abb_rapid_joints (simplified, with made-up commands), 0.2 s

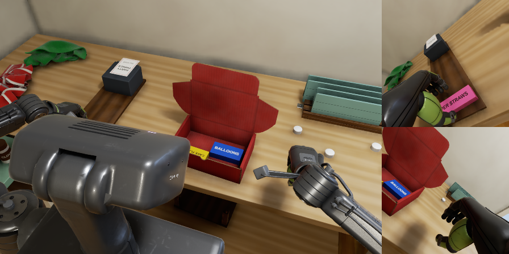R joints 59 73 -54 139 44 -73 61, 436 -238 944, 26 2 -96, 96 9 26, 35, tips 15 22 124, 21 71 125, 4 72 125, -12 72 121, -28 74 109. L joints 85 90 -94 109 66 -45 33, 459 450 864, 7 1 -100, -100 -6 -7, 50, tips 15 -14 125, 21 -79 126, 4 -79 126, -13 -79 122, -28 -82 110. Torso joints 340. Base. Camera -119 -171 1618, 66 25 -71, 33 -94 -2
T_ROB_R: MoveAbsJ [58.7,72.6,-53.5,139.3,44.2,-73.0,60.8], v10, fine, tool0;
T_ROB_R: g_MoveTo 34.9;
T_ROB_R: Set_thumb [14.7,21.7,124.2];
T_ROB_R: Set_index [21.0,71.5,125.5];
T_ROB_R: Set_middle [4.3,71.8,125.2];
T_ROB_R: Set_ring [-12.5,72.4,121.4];
T_ROB_R: Set_little [-28.0,74.5,109.3];
T_ROB_L: MoveAbsJ [85.1,89.7,-93.8,109.3,65.6,-45.4,33.3], v10, fine, tool0;
T_ROB_L: g_MoveTo 49.6;
T_ROB_L: Set_thumb [14.8,-14.4,124.6];
T_ROB_L: Set_index [21.1,-79.0,125.7];
T_ROB_L: Set_middle [4.2,-79.0,125.9];
T_ROB_L: Set_ring [-12.9,-79.1,122.1];
T_ROB_L: Set_little [-27.8,-81.8,109.6];
Set_torso [339.7];
Set_base [0.0,0.0,0.0];

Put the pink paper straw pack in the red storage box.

T_ROB_R: g_MoveTo 34.7;
T_ROB_R: Set_thumb [14.5,21.8,124.8];
T_ROB_R: Set_middle [3.6,71.3,125.5];
T_ROB_R: Set_ring [-12.5,71.9,121.4];
T_ROB_R: Set_little [-27.9,75.0,109.3];
T_ROB_L: MoveAbsJ [82.7,88.9,-95.3,108.3,62.7,-42.0,35.6], v150, fine, tool0;
T_ROB_L: g_MoveTo 50.1;
T_ROB_L: Set_thumb [14.6,-13.7,124.6];
T_ROB_L: Set_index [21.1,-78.4,125.8];
T_ROB_L: Set_middle [4.2,-79.1,125.9];
T_ROB_L: Set_ring [-12.9,-78.9,122.1];
T_ROB_L: Set_little [-27.9,-82.0,109.6];
Set_base [-0.1,0.0,0.0];
